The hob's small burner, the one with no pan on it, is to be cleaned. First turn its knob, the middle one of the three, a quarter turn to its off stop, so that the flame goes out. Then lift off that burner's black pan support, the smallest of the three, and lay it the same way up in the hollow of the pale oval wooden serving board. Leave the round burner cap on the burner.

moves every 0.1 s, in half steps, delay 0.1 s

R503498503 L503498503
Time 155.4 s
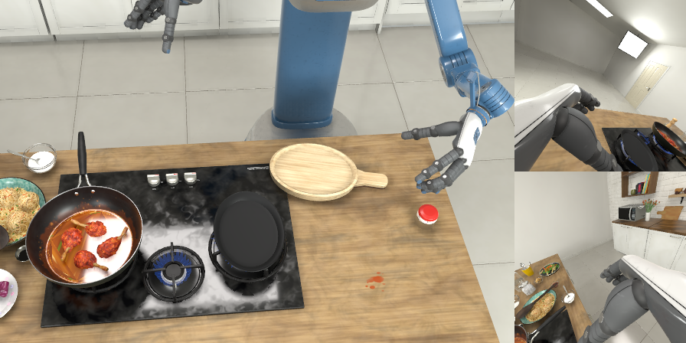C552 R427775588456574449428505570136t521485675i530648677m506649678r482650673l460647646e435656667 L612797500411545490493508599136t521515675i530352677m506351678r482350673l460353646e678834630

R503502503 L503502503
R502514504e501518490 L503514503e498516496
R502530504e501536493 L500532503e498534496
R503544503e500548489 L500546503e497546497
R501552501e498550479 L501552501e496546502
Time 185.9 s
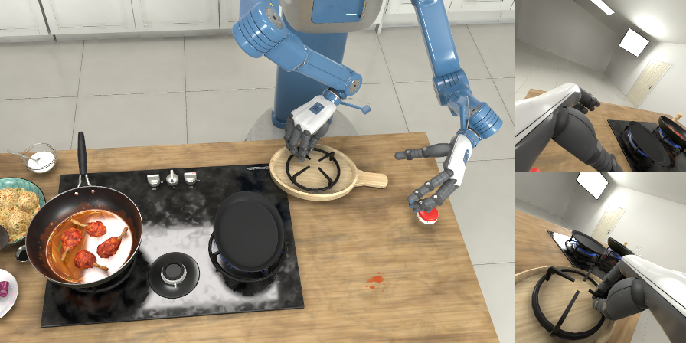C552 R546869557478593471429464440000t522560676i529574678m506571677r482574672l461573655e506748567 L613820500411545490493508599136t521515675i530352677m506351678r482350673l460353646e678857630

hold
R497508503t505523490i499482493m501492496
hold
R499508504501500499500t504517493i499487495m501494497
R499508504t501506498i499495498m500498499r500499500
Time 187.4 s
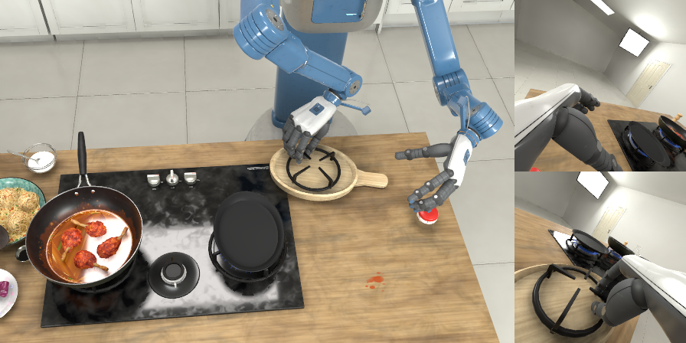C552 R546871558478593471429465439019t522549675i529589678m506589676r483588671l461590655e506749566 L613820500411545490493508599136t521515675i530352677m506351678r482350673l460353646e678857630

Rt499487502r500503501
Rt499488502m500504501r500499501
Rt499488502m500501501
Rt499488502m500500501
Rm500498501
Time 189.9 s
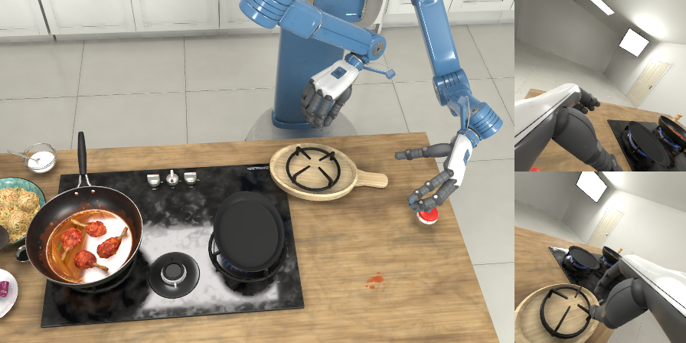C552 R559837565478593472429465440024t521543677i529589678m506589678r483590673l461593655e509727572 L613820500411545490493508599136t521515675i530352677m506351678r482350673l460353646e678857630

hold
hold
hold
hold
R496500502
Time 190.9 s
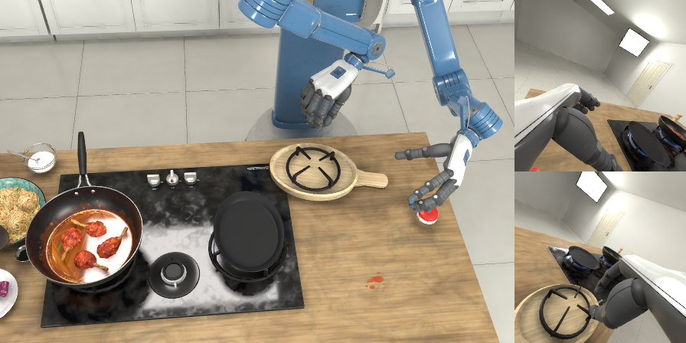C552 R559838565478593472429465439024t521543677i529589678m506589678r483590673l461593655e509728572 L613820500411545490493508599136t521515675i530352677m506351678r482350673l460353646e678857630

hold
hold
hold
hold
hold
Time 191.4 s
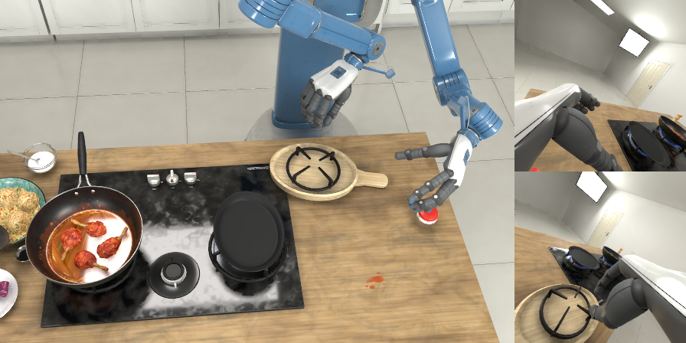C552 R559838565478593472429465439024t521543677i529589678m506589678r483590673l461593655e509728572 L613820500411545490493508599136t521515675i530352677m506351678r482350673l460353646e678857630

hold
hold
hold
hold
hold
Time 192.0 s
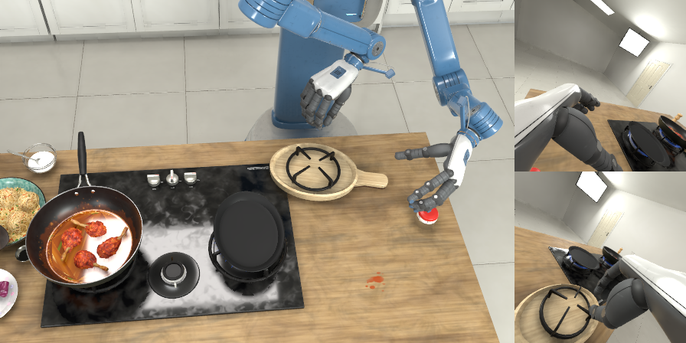C552 R559838565478593472429465439024t521543677i529589678m506589678r483590673l461593655e509728572 L613820500411545490493508599136t521515675i530352677m506351678r482350673l460353646e678857630

done
